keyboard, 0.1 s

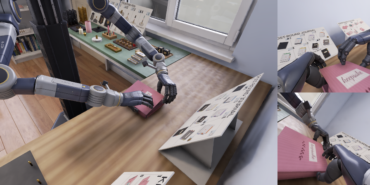R 46 531 530, 49 86 14, 83 -51 23, 56, tips 15 12 124, 21 83 126, 4 83 126, -12 83 121, -28 85 109. L 145 526 574, -14 79 -60, -45 49 75, 30, tips 15 -25 123, 21 -70 125, 4 -70 125, -12 -71 122, -28 -73 109. Base. Camera 1324, 3 64 77, 100 -5 0

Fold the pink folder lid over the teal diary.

R> x15 L> r4 e1 z27
